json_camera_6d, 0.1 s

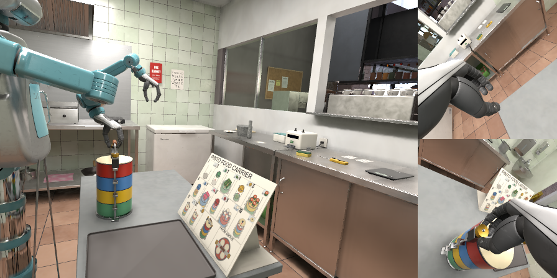R -423 27 1070, -7 99 15, 99 9 -12, 17, tips 14 35 124, 23 73 126, 6 60 123. L -315 -217 1340, -6 98 16, -89 2 -45, 28, tips 15 -25 125, 21 -68 126, 4 -69 125. Base. Camera 1279, 6 -99 -16
{"right": {"position": [-0.423, 0.027, 1.070], "rotation": [0.128, -0.145, 0.981, 0.989, 0.090, -0.116], "gripper": 0.017, "thumb": [0.014, 0.035, 0.124], "index": [0.023, 0.073, 0.126], "middle": [0.006, 0.060, 0.123]}, "left": {"position": [-0.315, -0.217, 1.340], "rotation": [0.443, 0.172, -0.880, -0.894, 0.016, -0.447], "gripper": 0.028, "thumb": [0.015, -0.025, 0.125], "index": [0.021, -0.068, 0.126], "middle": [0.004, -0.069, 0.125]}, "base": [0.000, 0.000, 0.000]}

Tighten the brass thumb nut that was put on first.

{"right": {"position": [-0.423, 0.026, 1.071], "rotation": [-0.343, -0.174, 0.923, 0.937, 0.008, 0.349], "gripper": 0.021, "thumb": [0.015, 0.032, 0.123], "index": [0.023, 0.075, 0.126], "middle": [0.006, 0.064, 0.124]}, "left": {"position": [-0.314, -0.217, 1.340], "rotation": [0.443, 0.173, -0.880, -0.894, 0.016, -0.447], "gripper": 0.028, "thumb": [0.015, -0.025, 0.125], "index": [0.021, -0.068, 0.126], "middle": [0.004, -0.069, 0.125]}, "base": [0.000, 0.000, 0.000]}
